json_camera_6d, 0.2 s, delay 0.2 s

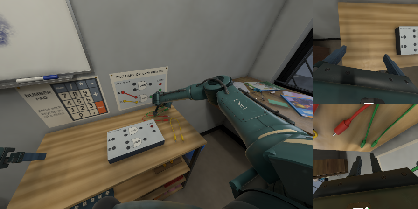R 71 1 775, 31 14 94, -91 -25 34, 26. L -429 170 327, -7 42 90, 99 -7 11, 110. Base. Camera 1289, 0 -81 -58
{"right": {"position": [0.071, 0.001, 0.775], "rotation": [-0.281, 0.959, -0.051, -0.907, -0.248, 0.340], "gripper": 0.026}, "left": {"position": [-0.429, 0.170, 0.327], "rotation": [-0.110, -0.904, 0.413, 0.992, -0.072, 0.107], "gripper": 0.110}, "base": [0.000, 0.000, 0.000]}

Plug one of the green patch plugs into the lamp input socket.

{"right": {"position": [0.071, 0.031, 0.797], "rotation": [-0.274, 0.961, -0.033, -0.907, -0.247, 0.340], "gripper": 0.026}, "left": {"position": [-0.429, 0.170, 0.327], "rotation": [-0.110, -0.904, 0.413, 0.992, -0.072, 0.107], "gripper": 0.110}, "base": [0.000, 0.000, 0.000]}
